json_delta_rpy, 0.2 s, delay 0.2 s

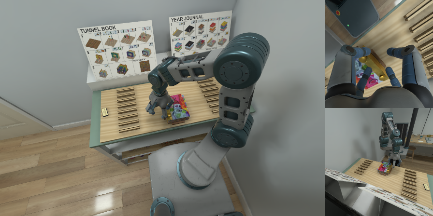R 387 97 105, 0 0 -100, 98 20 0, 66, tips 0 -43 157, 42 0 157, 0 42 157, -43 0 158. Base. Head -10 58. Camera 8 151 738, 52 -9 -85, -17 -99 0

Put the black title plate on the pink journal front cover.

{"arm": {"position": {"x": 11.9, "y": 42.9, "z": -4.6}, "rotation": {"roll": 0.1, "pitch": 0.1, "yaw": 0.3}, "grip": 0.42}}
